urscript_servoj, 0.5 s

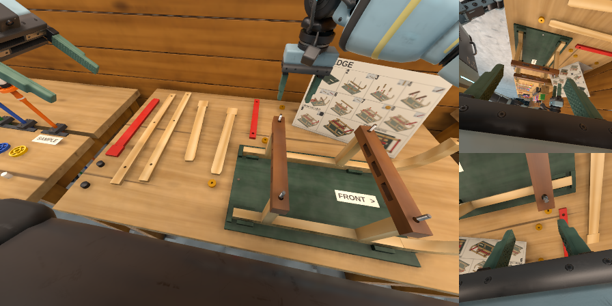R joints 134 12 -96 57 -76 96 45, 625 -99 265, 0 0 -100, 0 100 0, 68. L joints 148 78 -95 97 -39 93 119, 428 357 373, 0 -71 -71, 100 -1 0, 96. Torso joints 381. Base. Head 10 52. Camera 197 13 516, 60 11 -79, 18 -98 0
servoj([2.3400, 0.2158, -1.6757, 1.0028, -1.3251, 1.6699, 0.7843]) # right
rq_move(98) # right
servoj([2.5856, 1.3682, -1.6576, 1.6862, -0.6837, 1.6261, 2.0836]) # left
rq_move(33) # left
set_torso([0.381])
set_base([0.000, 0.000, 0.0000])
set_head([0.1780, 0.9104])

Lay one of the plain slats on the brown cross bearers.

set_base([0.058, 0.084, 0.0004])
